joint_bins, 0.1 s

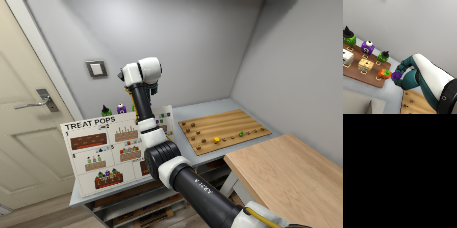R joints 66 -12 75 -17 -100 9, 667 -161 235, 1 0 -100, 99 -16 1, 14, tips 15 30 125, 24 59 126, 7 60 125, -10 41 60, -22 40 54. Torso joints 286. Base. Head -23 33. Camera 115 -42 579, 72 -33 -61, -40 -92 3

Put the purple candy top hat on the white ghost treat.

128 129 129 129 127 128 0 128 128 128 128 128 128 128 128 128 128 128 128 128 128 128 128 132 147 132 128 128
